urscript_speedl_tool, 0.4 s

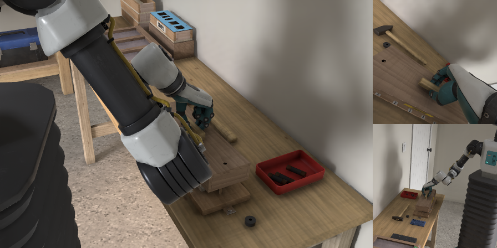R 26 584 874, 2 100 -5, 89 0 45, 12, tips 14 34 124, 23 61 125, 6 61 125, -10 43 56, -22 42 51. Base. Camera 1504, 1 55 83, 100 -1 0

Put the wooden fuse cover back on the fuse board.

speedl(in_tool([0.003, 0.002, 0.023, -0.06, -0.01, 0.03]), a=5)
rq_move(255)
set_thumb([0.000, 0.000, 0.000])
set_index([0.000, 0.000, 0.000])
set_middle([0.000, 0.000, 0.000])
set_ring([0.000, 0.000, 0.000])
set_little([0.000, 0.000, 0.000])
set_base([0.000, 0.000, 0.000])
